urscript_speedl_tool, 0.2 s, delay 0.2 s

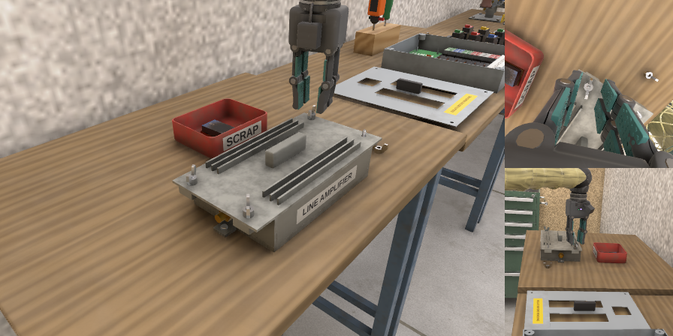R 102 252 644, 0 100 0, 88 0 -47, 30. Camera 352, -1 52 85, 100 1 0

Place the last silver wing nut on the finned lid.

speedl(in_tool([0.027, 0.153, -0.003, 0.01, 0.00, -1.64]), a=5)
rq_move(187)
